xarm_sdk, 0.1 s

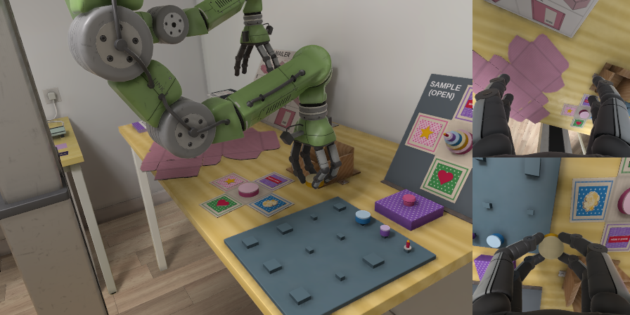R 443 -173 79, 1 0 -100, -14 99 0, 21, tips 19 -18 146, 18 19 146, -18 18 146, -18 -18 146. L 575 272 249, 0 0 -100, 31 -95 0, 126, tips 18 74 147, 18 -74 147, -18 -74 147, -18 74 147. Base. Camera -50 -779 476, 40 83 -39, 87 -48 -10
right.set_servo_cartesian([443.2, -173.0, 79.1, -179.9, 0.4, -172.1])
right.set_gripper_position(141)
right.move_thumb(19.1, -18.1, 146.1)
right.move_index(18.4, 18.8, 146.2)
right.move_middle(-18.4, 17.9, 145.9)
right.move_ring(-18.4, -18.5, 145.8)
left.set_servo_cartesian([575.1, 271.8, 249.4, -179.9, -0.1, 17.9])
left.set_gripper_position(850)
left.move_thumb(18.4, 74.0, 146.6)
left.move_index(18.4, -74.1, 146.5)
left.move_middle(-18.4, -74.1, 146.5)
left.move_ring(-18.4, 74.1, 146.5)
base.move(0.0, 0.0, 0.0)

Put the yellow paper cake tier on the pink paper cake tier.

right.set_servo_cartesian([416.0, -124.8, 80.6, -180.2, 0.2, -172.1])
right.set_gripper_position(40)
right.move_thumb(18.1, -8.1, 142.1)
right.move_index(18.4, 2.8, 140.2)
right.move_middle(-18.4, 3.9, 140.9)
right.move_ring(-18.4, -4.5, 140.8)
left.set_servo_cartesian([575.1, 272.1, 249.3, -179.9, -0.1, 17.9])
